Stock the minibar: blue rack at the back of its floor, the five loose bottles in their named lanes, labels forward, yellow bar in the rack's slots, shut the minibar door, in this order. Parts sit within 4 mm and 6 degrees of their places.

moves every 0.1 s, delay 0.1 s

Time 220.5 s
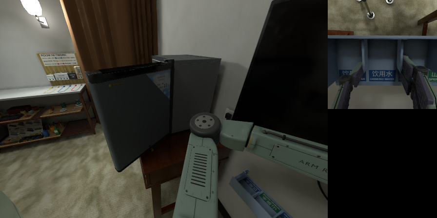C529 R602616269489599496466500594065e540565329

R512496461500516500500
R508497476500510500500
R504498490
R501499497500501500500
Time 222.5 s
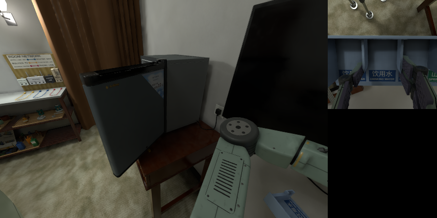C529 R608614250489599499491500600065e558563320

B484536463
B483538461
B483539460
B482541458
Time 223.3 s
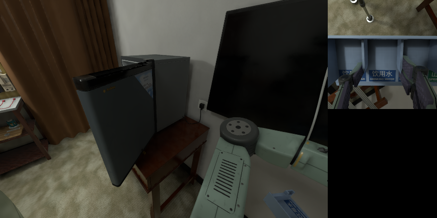C529 R608614250489599499491500600065e557563319

B480546452
B480545454
B480546453
B481545454
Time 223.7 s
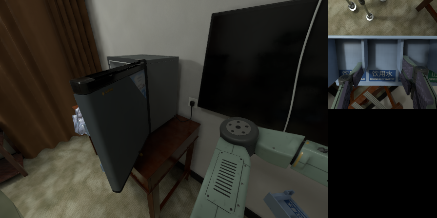C529 R608614250489599499491500600065e558563320

B480546453
B481544455
B481543456
B482542457
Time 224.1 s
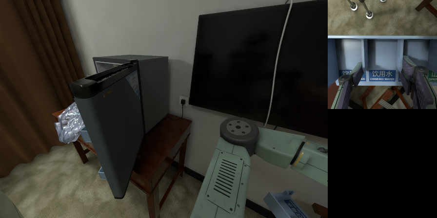C529 R608614250489599499491500600065e558563320

B482542457
B482541458
B483539460
B484537462
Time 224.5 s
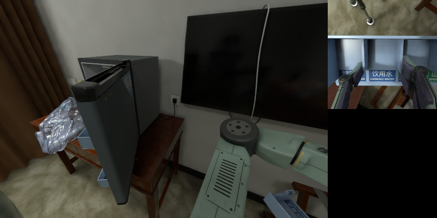C529 R608614250489599499491500600065e558563320

B484535464
B485533466
B486530468
B487529470
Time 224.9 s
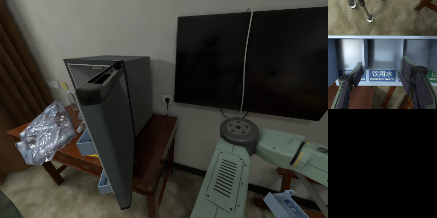C529 R608614250489599499491500600065e558563320

B488526473
B489524476
B491521479
B492518481
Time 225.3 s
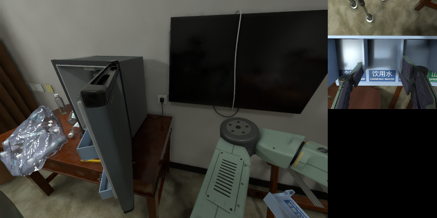C529 R608614250489599499491500600065e558563319

B493515484
B494512487
B495510490
B497506494
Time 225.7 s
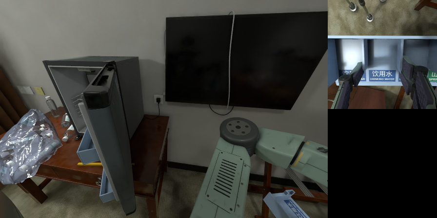C529 R608614250489599499491500600065e558563320

B498503497
B499502498
B496503497
B492507495
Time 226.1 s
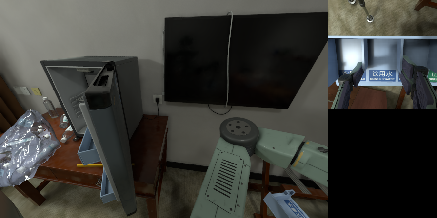C529 R608614250489599499491500600065e558563319

B487511493
B482515489
B477518486
B474522484
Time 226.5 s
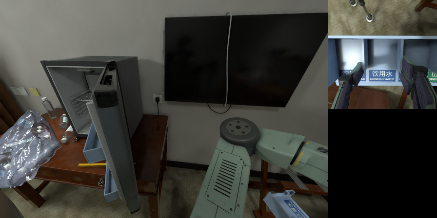C529 R608614250489599499491500600065e557563319

B471525483
B467528480
B464531478
B461533476
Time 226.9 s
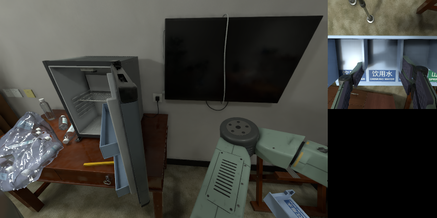C529 R608614250489599499491500600065e558563320

B457536474
B456538473
B453541471
B451542470
